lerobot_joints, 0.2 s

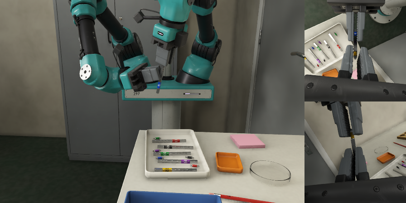R joints 6 50 95 107 73 36, 687 -68 195, 49 84 22, 87 -45 -20, 6. L joints -26 61 47 -1 92 83, 709 -45 241, -30 -16 -94, -79 59 15, 12. Camera 1480 -79 347, -96 0 -29, 0 100 0
{"right_j1.pos": 5.6, "right_j2.pos": 49.7, "right_j3.pos": 95.0, "right_j4.pos": 107.3, "right_j5.pos": 72.6, "right_j6.pos": 35.5, "right_grip.pos": 6, "left_j1.pos": -25.8, "left_j2.pos": 60.8, "left_j3.pos": 47.1, "left_j4.pos": -1.3, "left_j5.pos": 92.1, "left_j6.pos": 83.5, "left_grip.pos": 13}

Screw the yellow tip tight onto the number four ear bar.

{"right_j1.pos": 5.6, "right_j2.pos": 49.7, "right_j3.pos": 95.0, "right_j4.pos": 107.3, "right_j5.pos": 72.6, "right_j6.pos": 35.5, "right_grip.pos": 0, "left_j1.pos": -25.8, "left_j2.pos": 60.9, "left_j3.pos": 46.9, "left_j4.pos": -1.3, "left_j5.pos": 92.3, "left_j6.pos": 83.0, "left_grip.pos": 6}
